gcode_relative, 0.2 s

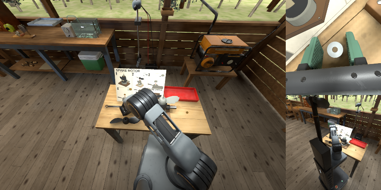R 418 350 22, 71 -27 -65, -36 -93 -1, 44. Base. Head 17 53. Camera 11 188 752, 57 18 -80, 29 -96 0

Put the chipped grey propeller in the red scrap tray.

G91 G1 X-0.2 Y0.5 Z13.9 A0.0 B0.0 C0.0 S43.8
